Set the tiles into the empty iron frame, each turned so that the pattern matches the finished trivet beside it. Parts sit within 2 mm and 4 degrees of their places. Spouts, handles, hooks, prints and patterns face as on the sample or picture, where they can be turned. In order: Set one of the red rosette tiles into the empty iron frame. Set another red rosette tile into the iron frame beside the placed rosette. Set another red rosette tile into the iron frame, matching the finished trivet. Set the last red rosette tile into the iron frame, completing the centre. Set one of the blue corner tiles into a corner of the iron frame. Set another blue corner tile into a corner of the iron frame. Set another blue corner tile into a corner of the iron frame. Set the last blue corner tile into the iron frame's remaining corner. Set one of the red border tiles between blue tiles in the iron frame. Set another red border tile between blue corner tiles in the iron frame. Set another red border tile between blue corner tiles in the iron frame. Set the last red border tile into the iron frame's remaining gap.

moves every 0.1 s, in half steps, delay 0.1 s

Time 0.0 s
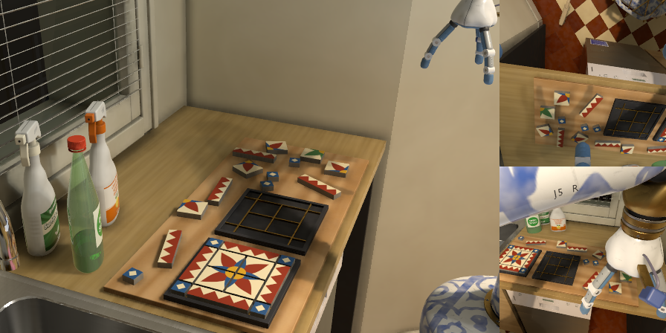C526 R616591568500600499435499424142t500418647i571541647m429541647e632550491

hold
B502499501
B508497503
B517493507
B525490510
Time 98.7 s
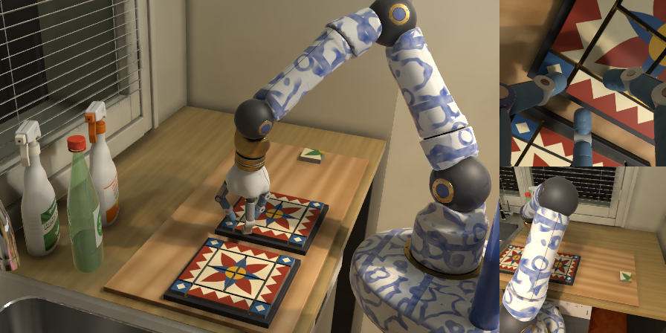C526 R501664521495598517595510469037t500475646i525514646m477513646e568562541

R513480536494500499500t500490500i506504500m492505500
R519456556493500498500t500485500i511507500m488507500
R525436573490500497500t500483500i515509500m485509500
R528428583489500496500t500482500i516510500m484510500
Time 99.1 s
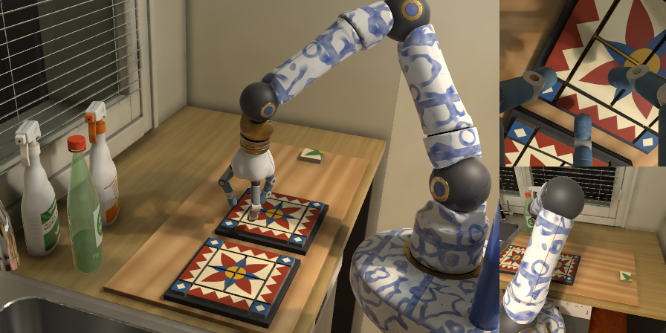C526 R505656531496599512595507469062t500460646i534519646m466519647e578559544

R530424589489500496500t500482500i517510500m483510500
R530424589488500494500t500482500i517510500m483510500
R526432581489500496500t500483500i515509500m484509500e545506528
R523442571492500496500
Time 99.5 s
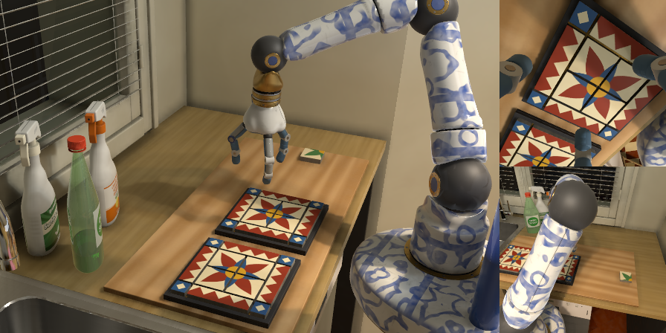C526 R511640549499600503595502469107t500438646i553531647m447531647e591558549

R518456552493500498500
R511470533495502497500i502501500
R505486516
hold
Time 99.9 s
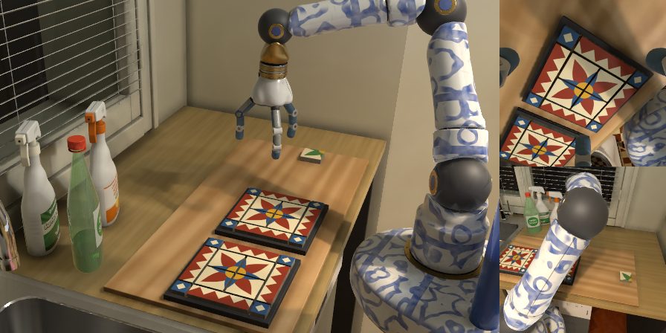C526 R513634557500600499595500468119t500432646i558534647m441534647e594559551

hold
hold
hold
hold
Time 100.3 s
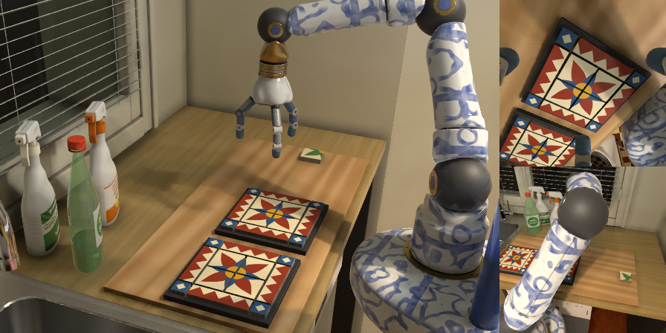C526 R513634557500600500595500468120t500432646i559534647m441534647e594559551

hold
hold
hold
hold
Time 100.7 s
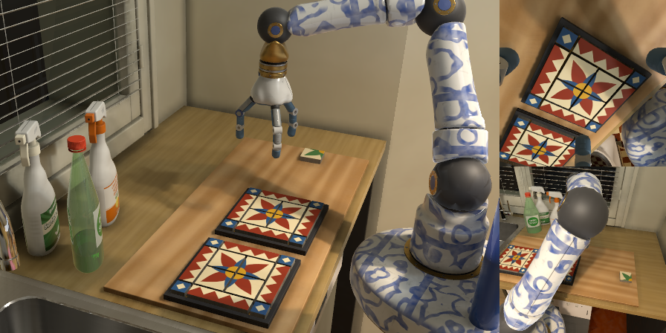C526 R513634557500600500595500468120t500432646i559534647m441534647e594559551

done
